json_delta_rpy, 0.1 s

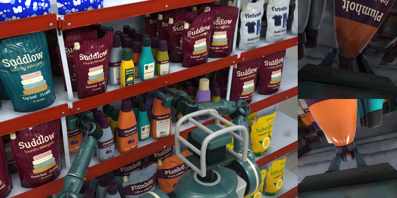R 489 -120 1290, 100 -4 0, 4 100 0, 38. L 620 289 1262, 100 8 6, -8 100 -1, 64. Base. Camera -830 854 2121, 73 -50 -47, -56 -83 0

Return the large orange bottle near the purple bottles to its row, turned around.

{"right": {"grip": 0.00}}
